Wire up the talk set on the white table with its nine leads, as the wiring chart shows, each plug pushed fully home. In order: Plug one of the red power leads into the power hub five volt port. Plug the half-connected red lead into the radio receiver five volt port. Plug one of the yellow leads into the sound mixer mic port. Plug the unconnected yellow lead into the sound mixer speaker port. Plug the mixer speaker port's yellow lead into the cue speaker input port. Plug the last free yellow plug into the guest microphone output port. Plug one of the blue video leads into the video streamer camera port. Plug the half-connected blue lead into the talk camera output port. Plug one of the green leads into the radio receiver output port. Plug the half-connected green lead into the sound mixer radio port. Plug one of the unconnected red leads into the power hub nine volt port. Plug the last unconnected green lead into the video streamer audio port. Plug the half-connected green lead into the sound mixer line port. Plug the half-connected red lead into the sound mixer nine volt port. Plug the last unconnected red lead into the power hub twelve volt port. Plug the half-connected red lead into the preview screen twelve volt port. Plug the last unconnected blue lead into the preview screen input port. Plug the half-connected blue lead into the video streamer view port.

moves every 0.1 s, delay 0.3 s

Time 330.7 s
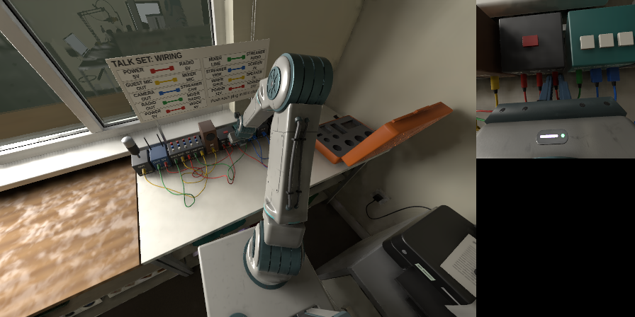C549 R497648411479587545591500542011e528534327

hold
R500500501
R499500503500501501500
R498500505
R497500507
hold
R498500505
R500500501501500500500
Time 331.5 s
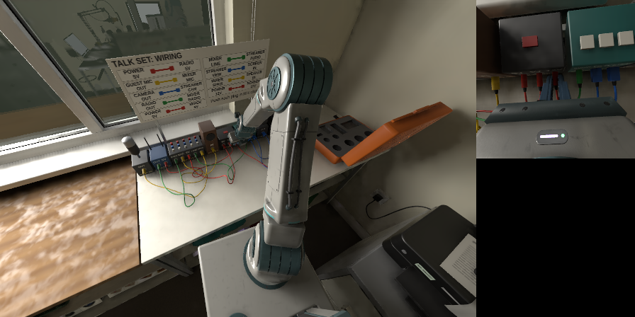C549 R496648411479587544591501542010e528534328

hold
hold
hold
hold
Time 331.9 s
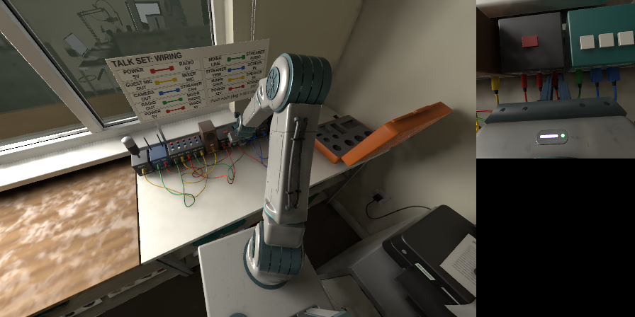C549 R497648411479587544591501542010e527534327

hold
R500500502501500500514
R500500502502500500507
hold
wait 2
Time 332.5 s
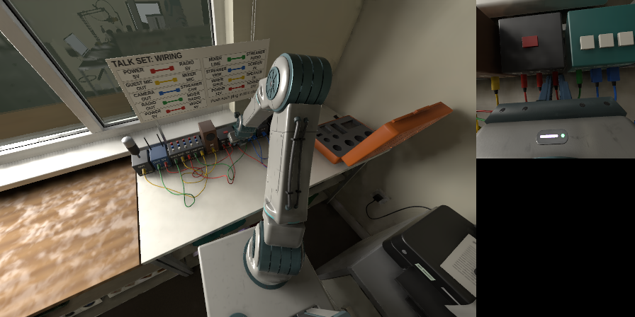C549 R497648411479587545591500542021e527534327

hold
R501495497
R504484491
R510473482499500500500
R519468472497500499500
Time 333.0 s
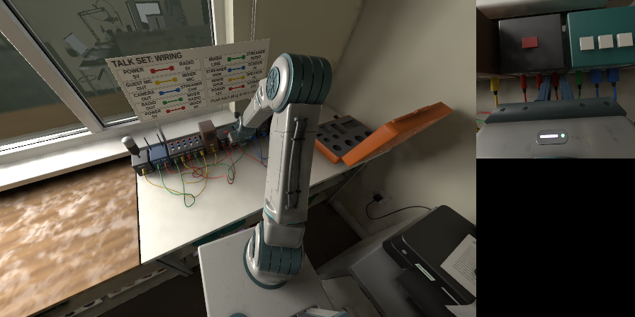C549 R497648411479587545591500542017e527534327

R526468465495500498500
R529470460494500497500
R531473459494500497500
R531474459494500497500
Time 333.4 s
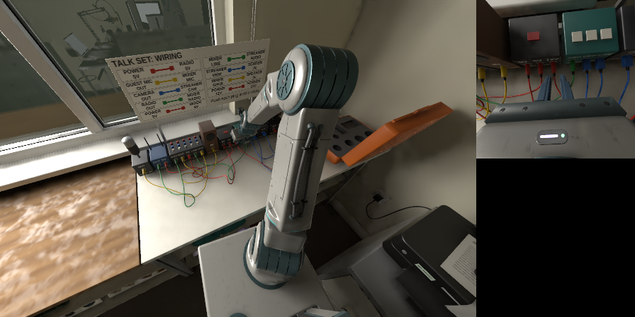C549 R502638403480588543591500541017e530528317

R529476463494500498500
R523480469495500498500
R516487479496500498500
R508494490
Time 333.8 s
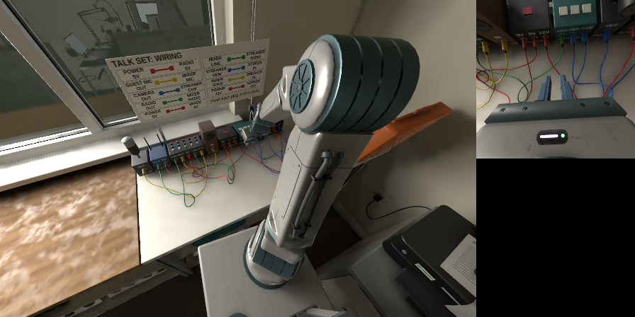C549 R514626386484592537591500541017e529521297

hold
hold
hold
R499500500500500500540
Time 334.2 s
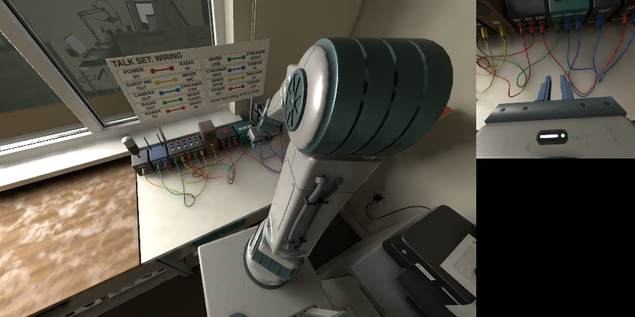C549 R520622379486593533591499542017e525519286

R500500500500500500540
R500500500500500500540
R500499500500500500540
R500500501500500500538
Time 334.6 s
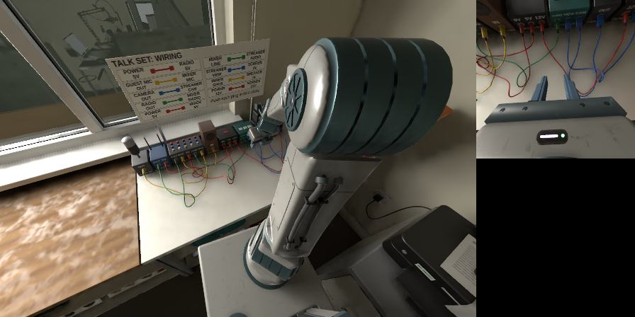C549 R520622379486593533591500541048e525519286

hold
R500500500
hold
hold
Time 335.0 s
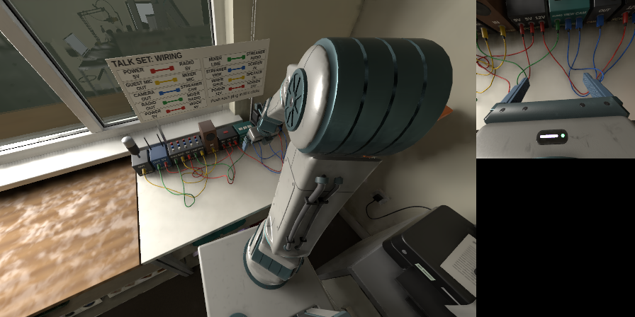C549 R520622379486593533591499542110e525519286

hold
hold
hold
hold
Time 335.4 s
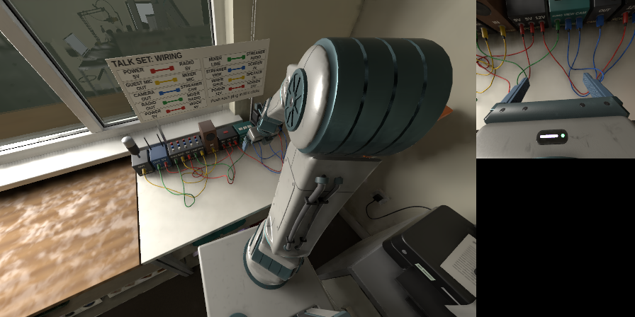C549 R520622379486593533591500542110e525519286

hold
hold
hold
hold
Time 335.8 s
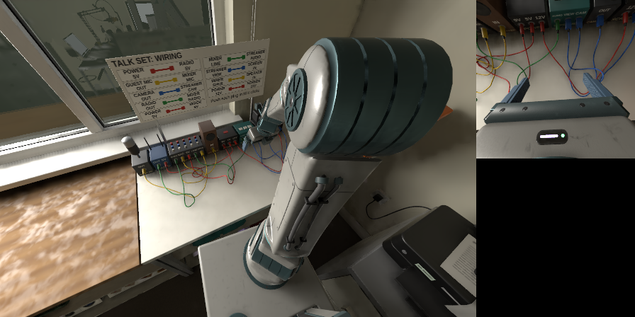C549 R520622379486593533591500542110e525519286

hold
hold
hold
hold
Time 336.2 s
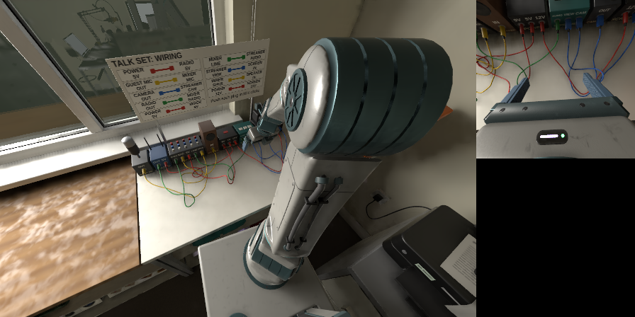C549 R520622379486593533591500541110e525519286

done
